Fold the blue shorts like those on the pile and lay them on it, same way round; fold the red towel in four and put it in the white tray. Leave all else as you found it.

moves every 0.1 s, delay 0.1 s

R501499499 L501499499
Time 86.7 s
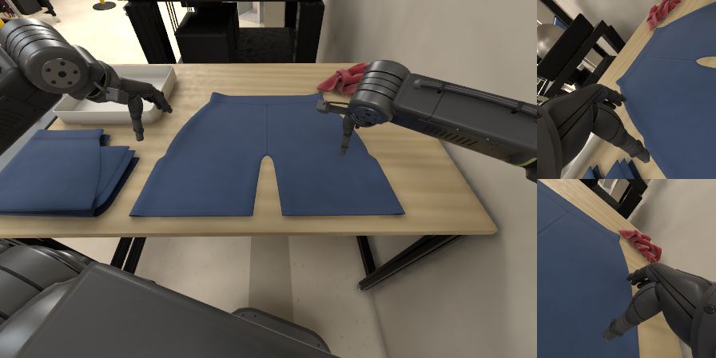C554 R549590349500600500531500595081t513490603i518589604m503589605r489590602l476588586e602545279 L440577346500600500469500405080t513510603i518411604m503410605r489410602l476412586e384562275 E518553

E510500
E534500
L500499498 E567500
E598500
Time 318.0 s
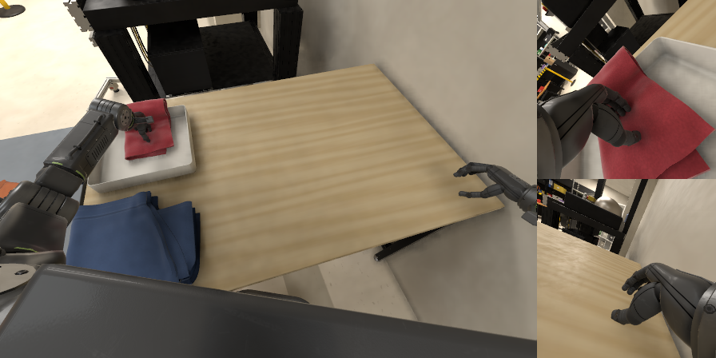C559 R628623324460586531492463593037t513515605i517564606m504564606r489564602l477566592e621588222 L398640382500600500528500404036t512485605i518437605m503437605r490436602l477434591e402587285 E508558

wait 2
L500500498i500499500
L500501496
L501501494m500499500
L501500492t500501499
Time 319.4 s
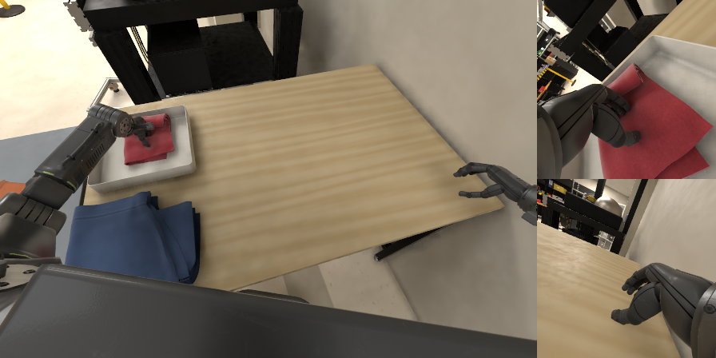C559 R628623324460586531492463592037t513515605i517564606m504564606r489564602l477566592e621588222 L400641376500600500528500404036t513484604i518436605m503436605r490436602l477435591e398588279 E508558

Lt500491499l500503500
Lt500496500m500503500r500503500l500503500
Li500502500r500504500l500504500
Lt500501500m500502500
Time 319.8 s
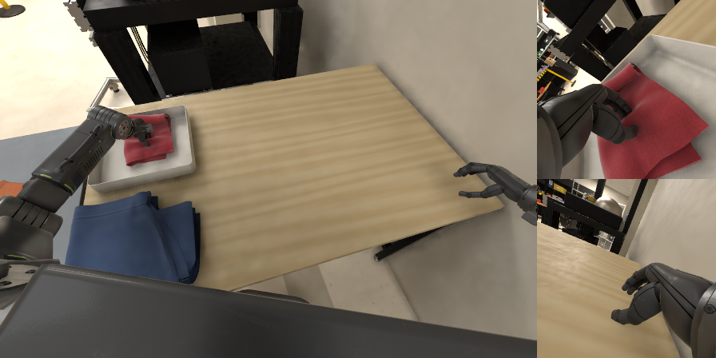C559 R628623324460586531492463592037t513515605i517564606m504564606r489564602l477566592e621588222 L400641375500600500527500404023t513475603i518440605m503439605r490441602l477440591e397588278 E508558

Lt500502500m500502500r500503500l500503500
Lr500503500
hold
Lt500501500
Li500500501
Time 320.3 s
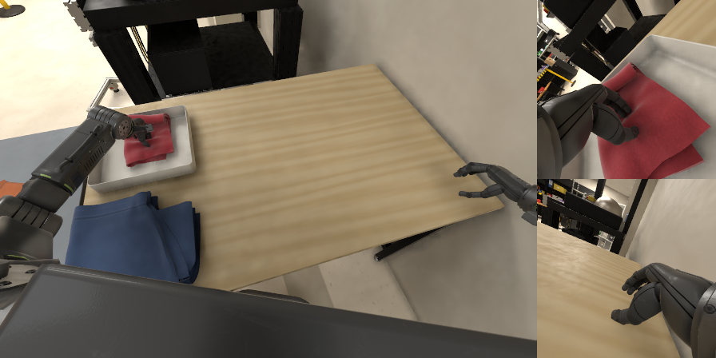C559 R628623324460586531492463592037t513515605i517564606m504564606r489564602l477566592e621588222 L400641375500600500527500404025t513478604i518441605m503441605r490445603l477444591e397588278 E508558

Lt500501500
hold
Lt500501501
L499499499i500499500
L500495499t500503501i500498500m500499501r500497500l500497500
L501491498501499500500t500505500i500496499m500496500r500492500l500493500
L502488497t500506500i500495500m500495500r500491500l500491500
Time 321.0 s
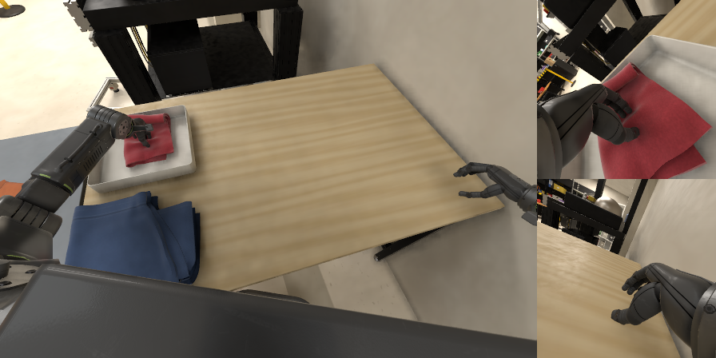C559 R628623324460586531492463593037t513515605i517564606m504564606r489564602l477566592e621588222 L400640375500600500527500404026t513479604i518441606m503440605r490445603l477443591e397588278 E508558

L502487496502499500500r500493500l500493500
L502490492503500501500
L503493488504500501500
L504495484504500501500
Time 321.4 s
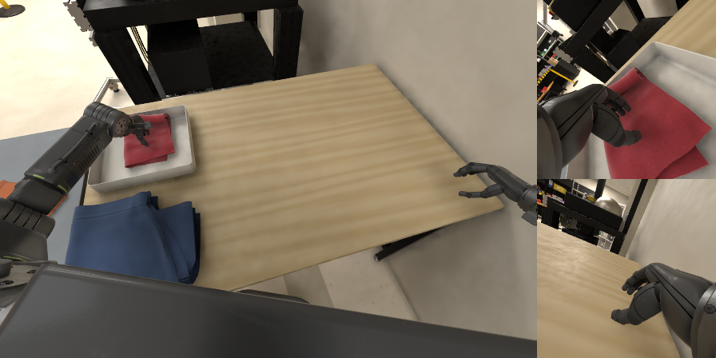C559 R628623324460586531492463592037t513515605i517564606m504564606r489564602l477566592e621588222 L401636374499600502528502404036t513485604i518436606m503436605r490436603l477434592e395587276 E508558

L504497482504500501500
L505500482504500501500
L504502483504500501500
L504505486503500500500
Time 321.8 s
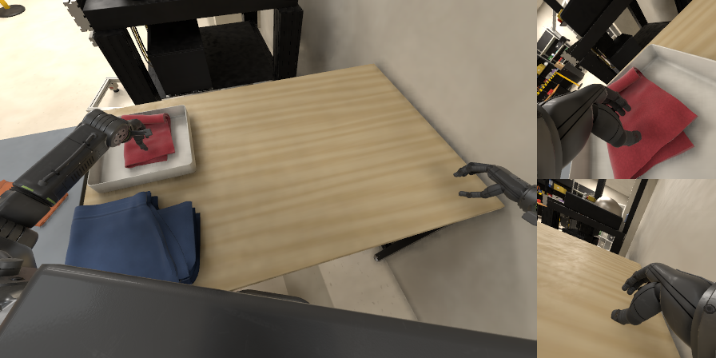C559 R628623324460586531492463592037t513515605i517564606m504564606r489564602l477566592e621588222 L403636368497600508528509404037t513485604i518436606m503435605r490436603l477434592e391586268 E508558

L503507488503500500500
L502508491
L501507493
hold
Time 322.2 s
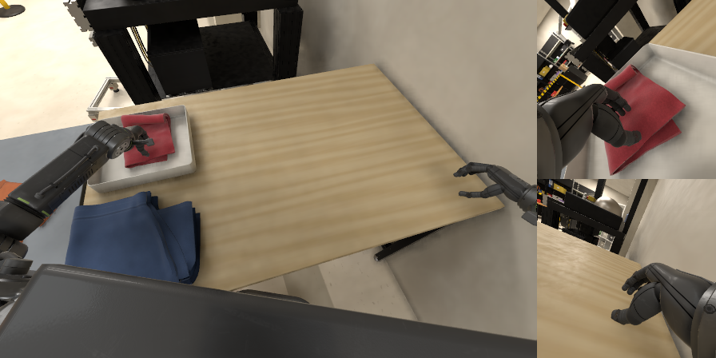C559 R628623324460586531492463593037t513515605i517564606m504564606r489564602l477566592e621588222 L404638364497599511528512405037t513485604i518436606m503435605r490436603l477434592e390586265 E508558

hold
hold
hold
L500501498500500501500
L501503497
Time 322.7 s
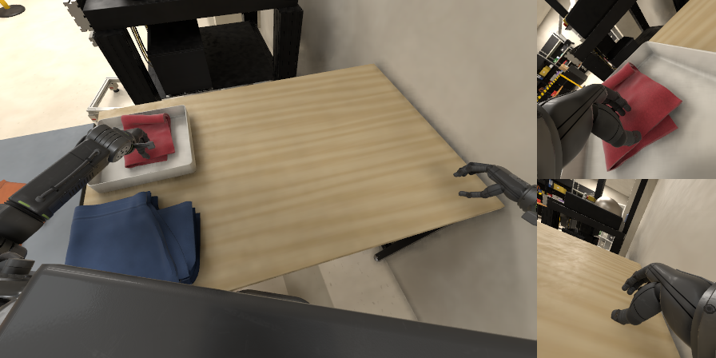C559 R628623324460586531492463592037t513515605i517564606m504564606r489564602l477566592e621588222 L404639364497599511528512405037t513485604i518436606m503435605r490436603l477434592e390586265 E508558

L502504496
L501505496501501500500
L500505497
L500506498
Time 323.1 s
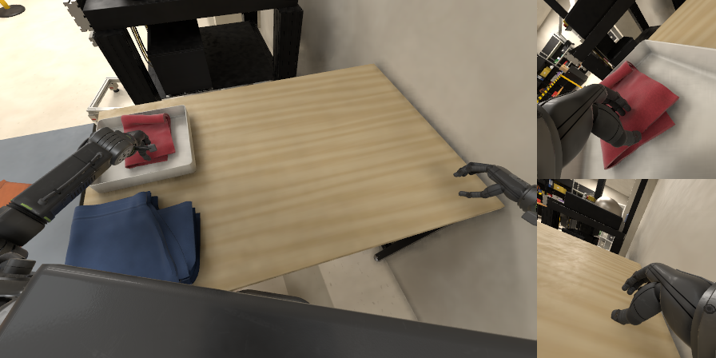C559 R628623324460586531492463593037t513515605i517564606m504564606r489564602l477566592e621588222 L404640363496599512527512405037t513485604i518436606m503435605r490436603l477434592e390587264 E508558

L500506499
L500506499i500501500m500501500
L500507499
L500508499r500500499
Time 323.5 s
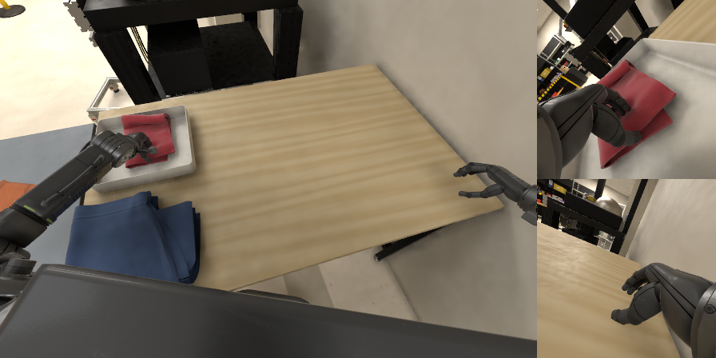C559 R628623324460586531492463592037t513515605i517564606m504564606r489564602l477566592e621588222 L404642363496599513527513405037t513485604i518435606m503435605r490436603l477434592e390588264 E508558

L499499499
hold
Lt500501500
hold
